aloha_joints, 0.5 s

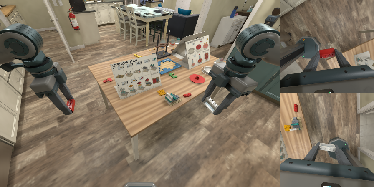R joints 99 62 -80 132 -75 100 -34, 432 -298 348, 0 0 -100, -96 -27 0, 63. L joints 104 63 -87 132 -75 97 -4, 431 303 348, 0 0 -100, 96 27 0, 63. Torso joints 765. Base. Head 0 45. Camera 135 1 713, 71 0 -71, 0 -100 0
[1.820, 1.098, -1.518, 2.311, -1.305, 1.691, -0.068, 0.49, 1.722, 1.082, -1.401, 2.307, -1.315, 1.746, -0.588, 0.49, 0.765, 0.000, 0.000, 0.000, 0.001, 0.781]

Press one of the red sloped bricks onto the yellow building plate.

[1.819, 1.100, -1.518, 2.310, -1.306, 1.691, -0.070, 0.41, 1.722, 1.080, -1.401, 2.306, -1.314, 1.746, -0.587, 0.41, 0.765, 0.060, -0.114, 0.064, 0.001, 0.781]
